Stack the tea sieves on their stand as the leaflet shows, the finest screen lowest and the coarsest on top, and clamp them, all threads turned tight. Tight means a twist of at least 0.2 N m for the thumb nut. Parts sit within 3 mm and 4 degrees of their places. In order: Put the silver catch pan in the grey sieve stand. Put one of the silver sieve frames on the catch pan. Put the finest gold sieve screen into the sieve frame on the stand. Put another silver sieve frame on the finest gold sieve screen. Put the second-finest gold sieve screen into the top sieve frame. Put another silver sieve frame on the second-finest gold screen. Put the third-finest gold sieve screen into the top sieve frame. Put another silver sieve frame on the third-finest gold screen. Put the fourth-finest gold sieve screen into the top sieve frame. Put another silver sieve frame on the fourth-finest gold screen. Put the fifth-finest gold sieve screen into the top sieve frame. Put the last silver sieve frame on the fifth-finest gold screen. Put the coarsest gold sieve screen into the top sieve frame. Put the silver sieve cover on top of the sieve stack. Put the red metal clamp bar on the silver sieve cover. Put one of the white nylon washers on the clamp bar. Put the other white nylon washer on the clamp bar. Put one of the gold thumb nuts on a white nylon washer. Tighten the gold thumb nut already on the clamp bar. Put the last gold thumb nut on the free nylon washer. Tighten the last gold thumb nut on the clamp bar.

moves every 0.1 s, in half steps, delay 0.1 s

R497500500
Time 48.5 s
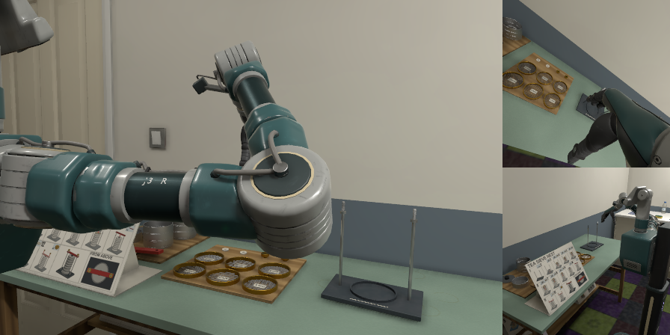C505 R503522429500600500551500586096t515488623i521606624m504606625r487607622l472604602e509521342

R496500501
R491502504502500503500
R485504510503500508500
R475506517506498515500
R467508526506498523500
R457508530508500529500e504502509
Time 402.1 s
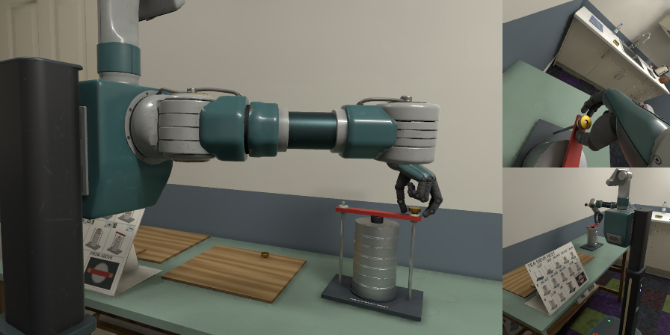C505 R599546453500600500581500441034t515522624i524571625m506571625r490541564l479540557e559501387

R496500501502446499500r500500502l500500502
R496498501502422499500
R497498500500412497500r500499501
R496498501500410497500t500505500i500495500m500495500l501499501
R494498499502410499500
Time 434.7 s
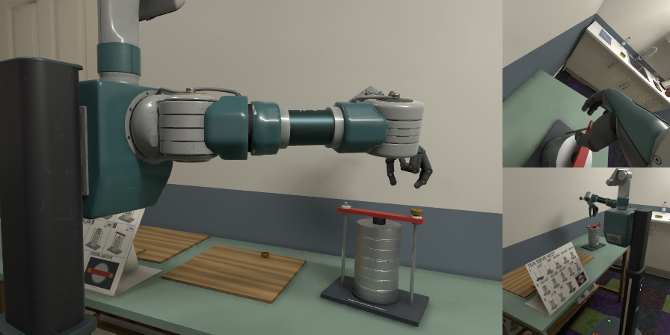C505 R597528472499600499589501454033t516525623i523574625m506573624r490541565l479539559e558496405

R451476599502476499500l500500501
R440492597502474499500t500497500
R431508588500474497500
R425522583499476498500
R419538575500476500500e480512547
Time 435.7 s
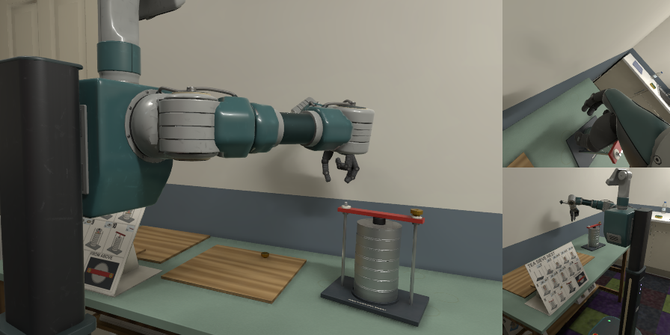C505 R562539513500600499600500496041t515519624i524575625m506575625r490540566l479539560e548502433

R421576534500480500500
R418578531500480500500e480536527
R419580528500480500500e479536525
R422582523502482499500e478540524
R423584520500484500500e475540523
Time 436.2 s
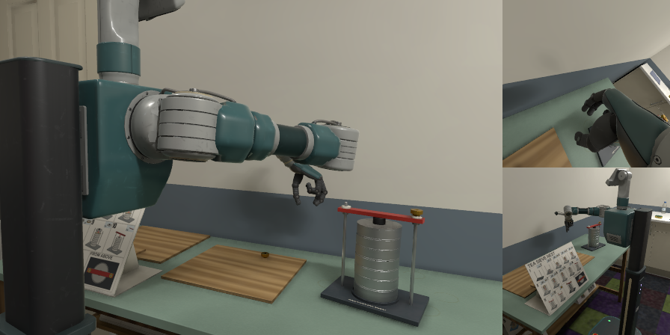C505 R541559522500600499599500514041t515519624i524575625m506575625r490540566l479539560e542512439

R423586520500484500500e472538526
R424586519500484500500
R425586516500484500500
R428584514501484502500
R436578510503486500500
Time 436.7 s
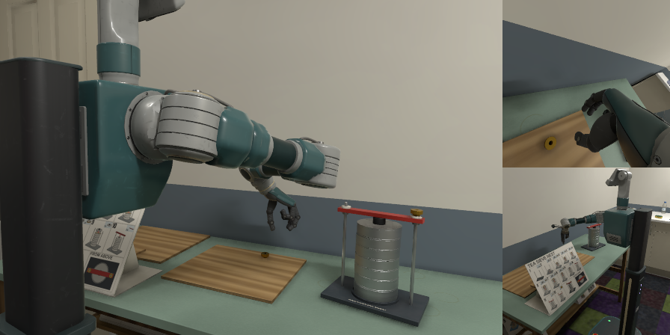C505 R523580526500600499596500527041t515519624i524575625m506575625r490540566l479539560e536521445

R448562507502488499500
R461544504500492500500
R480524503500496500500
hold
hold
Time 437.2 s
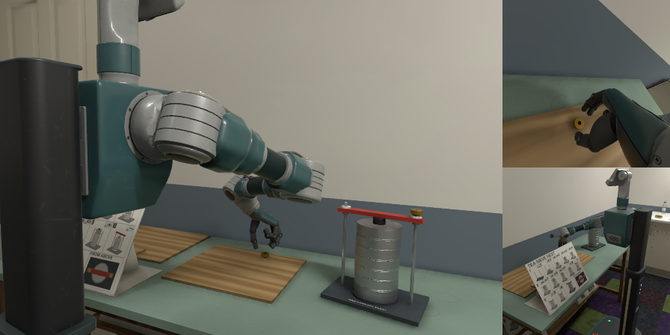C505 R511594529500600500593500536041t515519624i524575625m506575625r490540566l479539560e529529448

R499500498
hold
hold
R504514499e502498499
R509528498t500503500i500498500m500498500
R509536498t500505500i500496500m500496500
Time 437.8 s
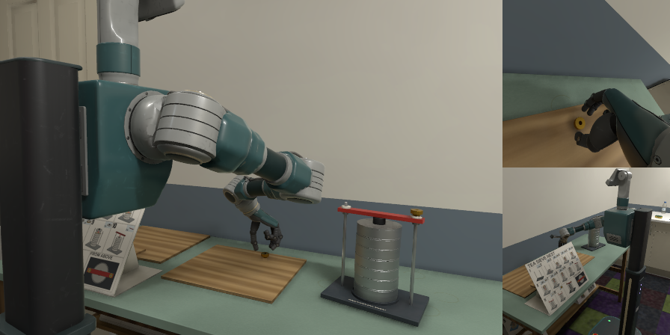C505 R513597529500600500593500536040t515519624i524575625m506574625r490540566l479539560e529530448

R502532499i500496500m500496500
R497520500t500504500i500496500m500496500
Rt500503500i500496500m500496500
R499504498t500503500i500496500m500496500
Rt500504500i500496500m500496500
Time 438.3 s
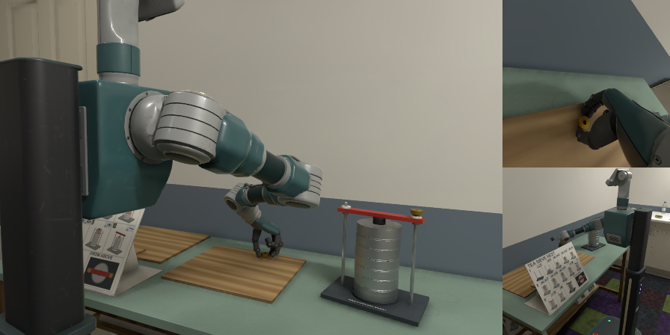C505 R513601529500600500593500536028t515525624i524569625m506568625r490540566l479539560e528532448

Ri500496500m500496500
Rt500504500i500495500m500496500
Rt499499500i500495500m500495500
Ri500495500m500501500
Ri500495500m500501500
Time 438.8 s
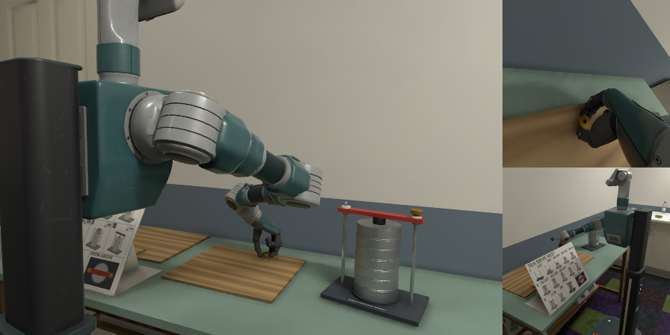C505 R513601529500600500593500536022t515527625i524564626m506564625r490540566l479539560e528532448

Ri500494500
R496504498i499493500
Rt501505499i499497499m500498499
Rt501510498i499496498m500495499r500500498l500500498
Rt501515496i499494497m499493498r500500497l501500497
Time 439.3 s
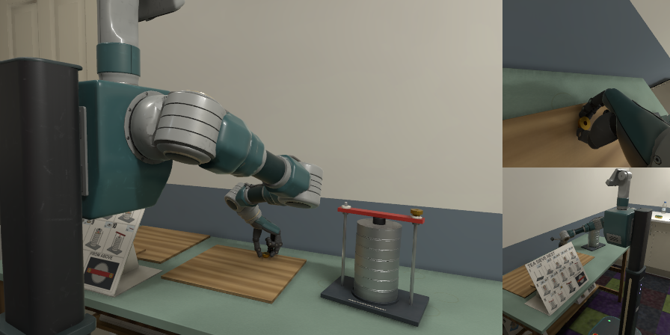C505 R513601529500600500593500536019t515528624i524560626m507564625r490540566l479539559e528532448

Rr500500497
Rt501514496i498492497m500493497r500500497l501501497
Rt501513497r500500497
Rr500500497l500500498
Ri499493498r500500497l500500498
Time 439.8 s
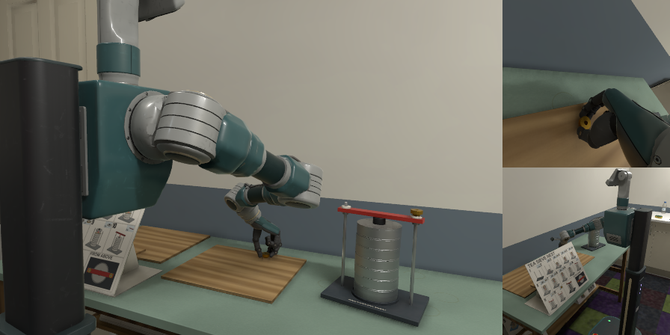C505 R513601529500600500593500536017t515529624i523559625m507563625r490540561l479540555e528532448

R499500498
R499488498r500501497l500501498
R500474497500498500500
R504454492500490500500t501512497i499495498m499494498l500501498
R509442486500480500500t500509498i499496499m499495499r500501499e541464475
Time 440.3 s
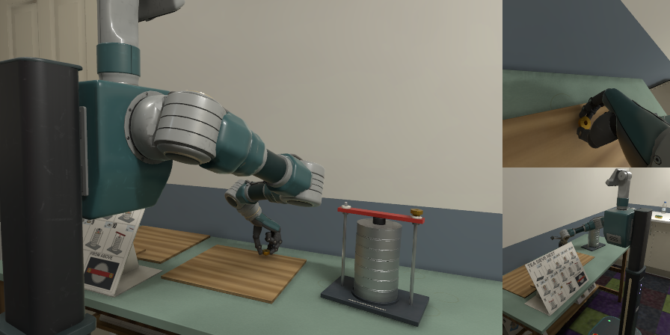C505 R514596528500600500592500539018t515529624i524559625m506563625r490541557l479541552e531530446

R516444478502470499500l500501499e551460462
R523456473502464499500m500495498r499501499e554464452
R525462469500460500500r499501499
R523462471500460500500
R523464471500460500500
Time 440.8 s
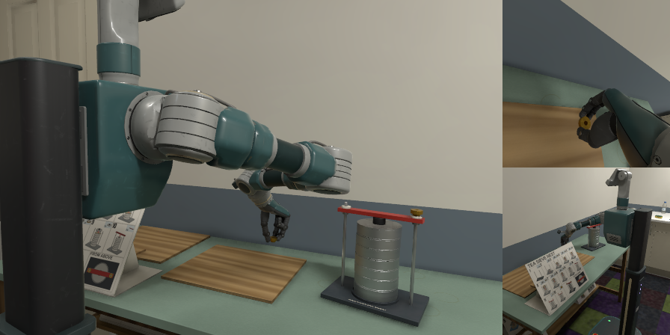C505 R519585522500600500577500563018t514528624i524559625m506563625r490542556l478542551e542522437

R524464472500460500500
R523464471500460500500
R523464471503460500500e533464441
R523464471503460500500e531466437
R525464469500462500500t501511498r500501500
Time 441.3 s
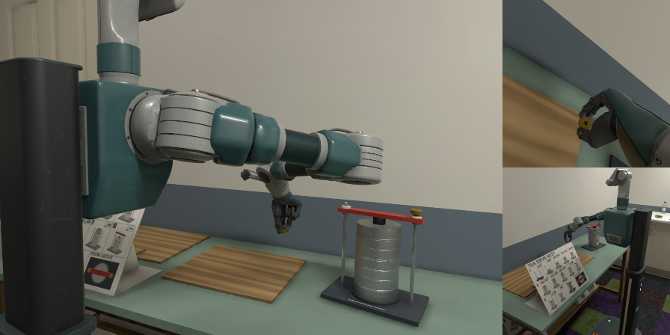C505 R526574514500600501546499589018t514528624i524559625m506563625r490542556l478542551e554512418

R525466469500462500500t501511497
R524464472500460500500t501512496m500494497
R523466471500460500500t501513496i499495498m500493497
R523464471502460499500t500512497
R525466469502460499500t500513497i499494498
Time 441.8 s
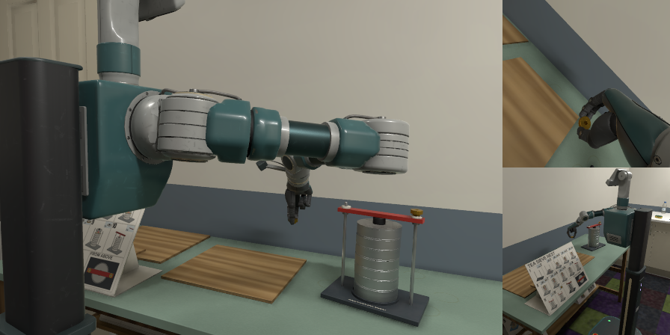C505 R533566506500600500516500599017t515529624i524560625m506563625r490543556l478542551e557508406

R526466471500460500500
R526468468500460500500t501514496
R526466468502460499500
R526466468502460499500m499492497
R525468469499460498500e502488479
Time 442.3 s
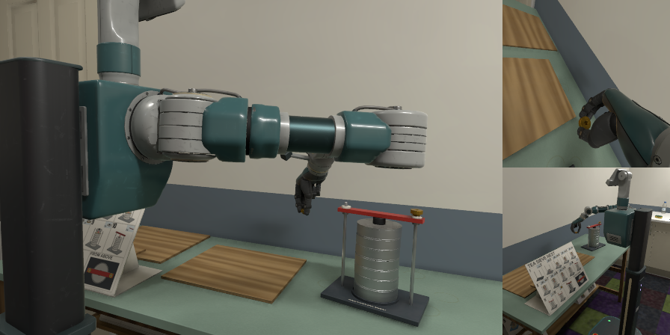C505 R541556498500600501476499597017t514529624i524559625m506563625r490543556l478542551e559504393

R526470468499460498500
R526468468500460500500
R525468467500460500500
R525470467499460498500
R527472465500460497500
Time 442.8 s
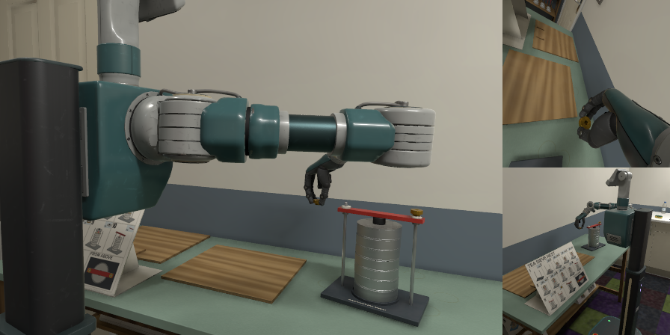C505 R548547489500600500442500582017t514529624i524559625m506563625r490543556l478542551e559502390

R528472464500460500500
R528472464500460500500
R528474464499460498500
R530478463499462498500e500488507
R528480464500466500500
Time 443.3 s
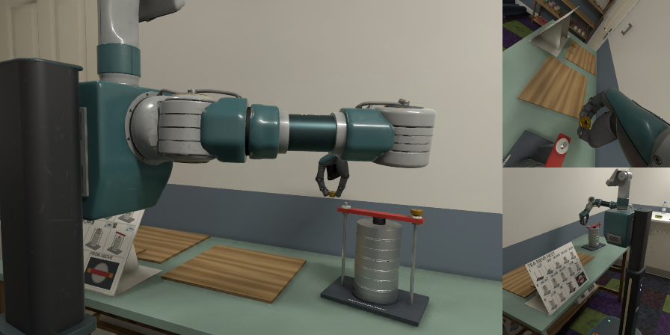C505 R555541480500600500419500559017t514529624i524559625m506563625r490543556l478542551e559502390

R521488472500474500500
R513496480499484498500
R509498488499492498500
R504498492499496498500
R501500494499496498500
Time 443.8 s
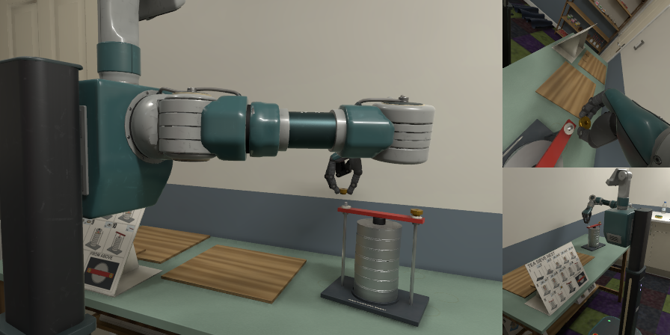C505 R561538475500600500410500544017t514529624i524559625m506563625r490543556l478542551e559500391

hold
R499500498
hold
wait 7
R497508490i499495498m500491496e500512490
R499516481
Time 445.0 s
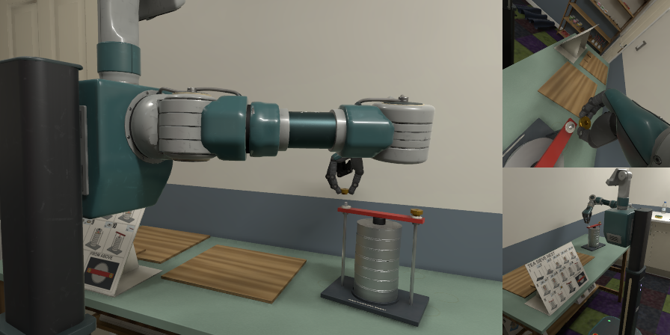C505 R561538474500600500410500543017t514529624i524559625m506563625r490543556l478542551e559501391

R500518480
R498514487
R495514494
R498512497
R497514500
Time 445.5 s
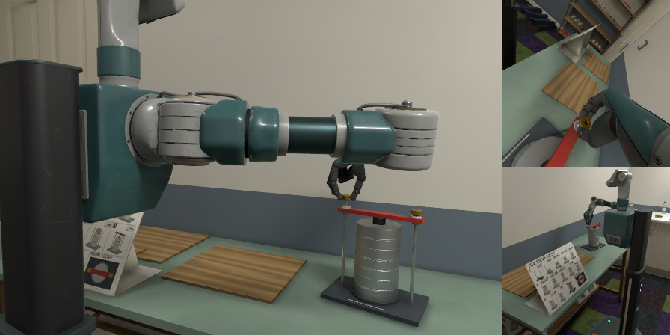C505 R561542471500600500410500543017t514529624i524559625m506563625r490543556l478542551e559503388

R497514500
hold
hold
R497502500
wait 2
R498502501500546500500
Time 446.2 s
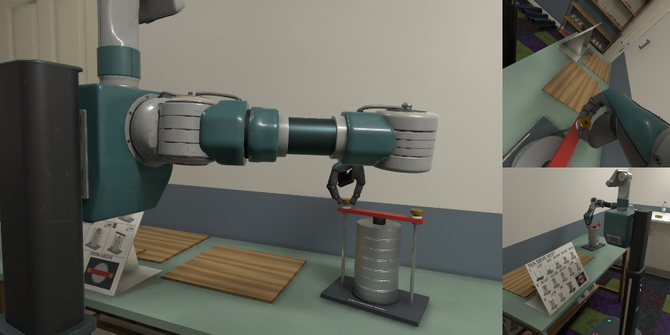C505 R561544471500600500410500543017t514529624i524559625m506563625r490543556l478542551e559504388

R497500502500592500500
R498500501501608502500
R497500502501606502500
R497500502501600502500e488488437
R497500502501592502500
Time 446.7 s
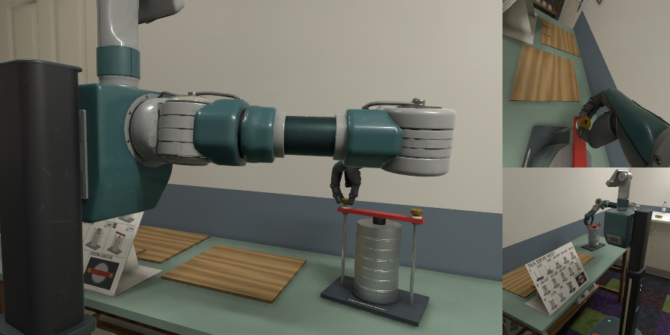C505 R561545471500600499467501594017t514529624i524560625m506563625r490543556l478542551e557503369

R497500502501588502500
R497500502501590502500
R497502502501590502500
R497502502498594501500
R497502502498600501500
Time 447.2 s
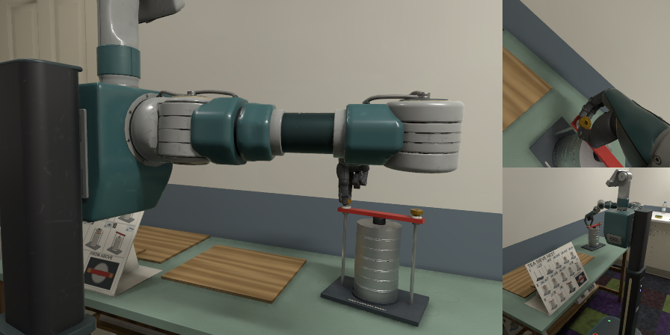C505 R561545472500600500539500592017t514529624i524560625m506564625r490543556l478542551e556502366

R498504501498606501500
R498504501498610501500t503513497i499495499
R498504501497614502500
R500506500497614502500
R497506500496590501500t501507498i500498499m500495498
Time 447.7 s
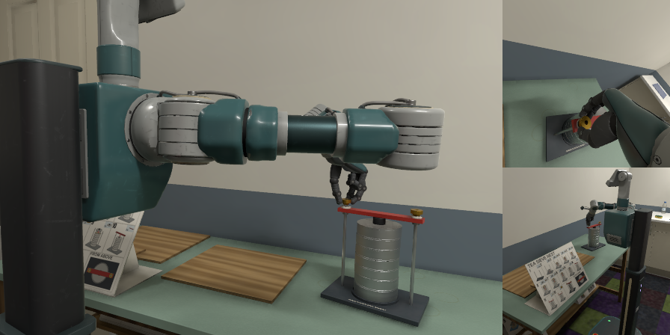C505 R562544473500600501599500510017t514529624i524560625m506564625r490543556l478542551e559503392

R496504501496548501500t499500500i500501500m500500501
R494504499497516502500t500499500m500501500
R496504498498504501500t501498500i500502500m500501500
R494504499t501498500i500502500m500502500
Rt500498500i500503500m500502500
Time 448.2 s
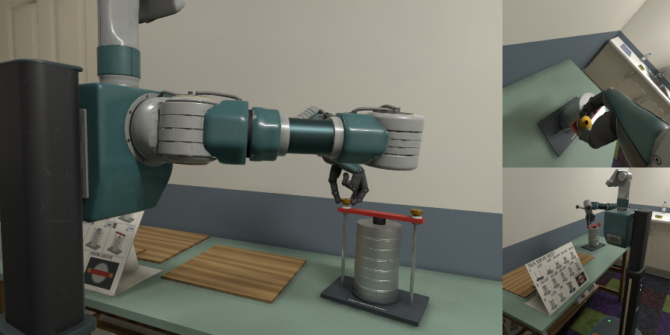C505 R562544473500600500598500478022t513527624i524561625m506566625r490543556l478542551e559504398

Rt501496500i500509500m500506500r500498503l500499503
Rm500506500r500497504
Rm500503500r500498507l501498506
R499500498500482500500l500499503e502488483
R499502498500440500500m500499500r500500504l500500503e504480442
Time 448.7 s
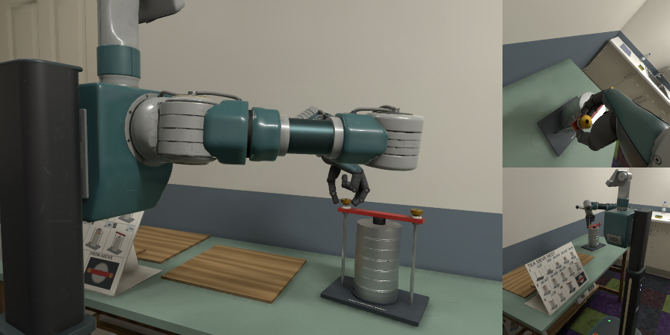C505 R562545473500600500598500480033t514523624i524571625m506572625r490540562l478540556e559503397

R498500497502404499500m500499500l500500502
R495498496503390498500r500500502
R495500496503388498500
R494498499503388498500l501500501
R494498499503392498500
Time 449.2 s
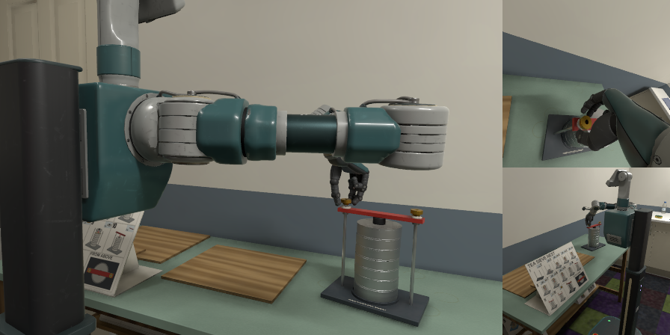C505 R562545472499600499584501554033t514523624i524571625m506571625r490540565l478540558e558502377

R497496500503400498500
R499498498503406498500i500499500m500499500l500499501
R499498498502408499500t501504500i500495500m500495500
R499498498502410499500
R497500500503408500500t500504500i500495500m500495500e507502527
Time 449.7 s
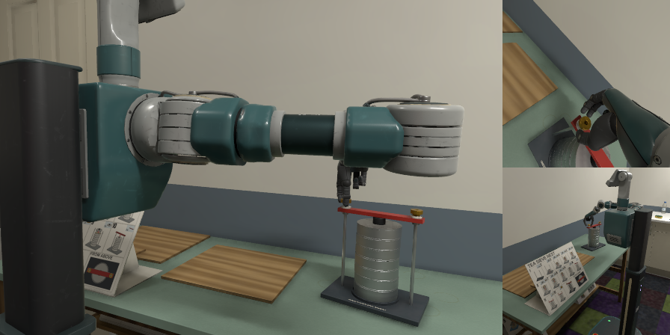C505 R561545472501600499501501600028t515525624i524568625m506568625r490540566l478539560e556503367

R497500500503404500500t500499500i500495500m500495500
R497500500502398499500i500495500m500495500
R497502500500392497500i500495500m500495500
R496502498502396499500i500495500m500501500e511502592
R496502498500430500500i500494500m500501500
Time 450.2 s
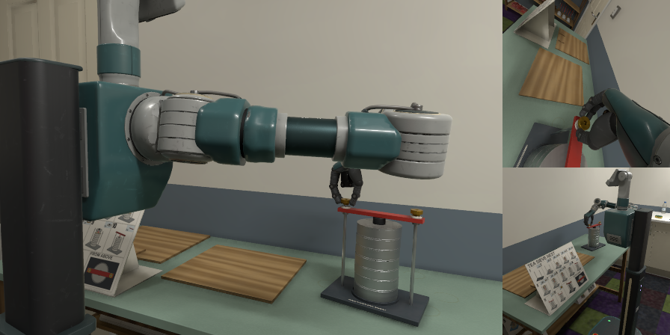C505 R561545472500600501421500562022t515524624i524561626m506561625r490540566l478539560e559505384

R498500497499478498500t500506499i499498499m500497499l500500499
R499500498497538500500t501512498i498496498m500494498r500500497l501501498
R499500498498586501500l501501497
R497498500498608501500t502511498i499494498r500500497
R497498500500610500500t502512497i499492497m499494498r500500497l501500498
